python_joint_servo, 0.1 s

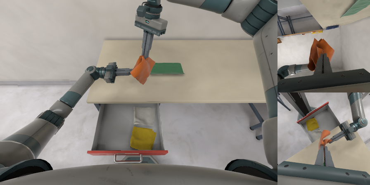R joints 99 20 -90 88 108 -90 110, 607 -31 1147, -12 11 -99, 66 75 0, 4. L joints 33 26 -36 80 133 -66 -87, 608 23 1032, -6 -99 11, 100 -6 0, 3. Torso joints 796. Base. Head 0 55. Camera 129 1 1510, 57 0 -82, 0 -100 0
right.servo_j([1.736, 0.358, -1.571, 1.539, 1.877, -1.575, 1.914])
right.gripper.move(0.004)
left.servo_j([0.583, 0.458, -0.629, 1.402, 2.328, -1.158, -1.521])
left.gripper.move(0.003)
torso.move(0.796)
base.move(0.000, 0.000, 0.000)
head.move(0.001, 0.959)

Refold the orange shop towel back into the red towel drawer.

right.servo_j([1.748, 0.394, -1.588, 1.606, 1.898, -1.518, 2.102])
right.gripper.move(0.007)
left.servo_j([0.614, 0.459, -0.619, 1.408, 2.266, -1.161, -1.627])
left.gripper.move(0.000)
